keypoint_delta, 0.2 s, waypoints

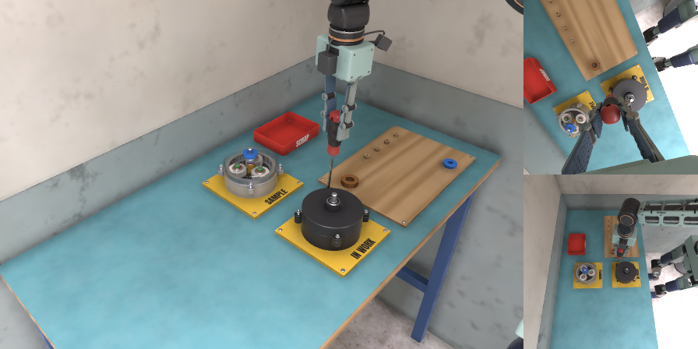R 149 490 816, -1 100 0, 56 0 -83, 31. Base. Camera 1583, -1 60 80, 100 1 0

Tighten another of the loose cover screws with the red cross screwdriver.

R498503498526500478474500522 B500500500
